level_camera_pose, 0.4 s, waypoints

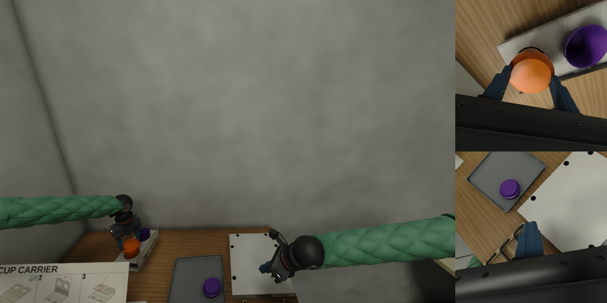R 130 604 456, -51 79 34, 56 0 83, 0. L -458 664 630, 0 100 0, 63 0 78, 62. Base. Camera 1563, 0 32 95, 100 0 0
R532651364449579534556500583000 L386666407500600500563500578062 B500500500

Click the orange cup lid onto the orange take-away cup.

L386666408500600500563500578052
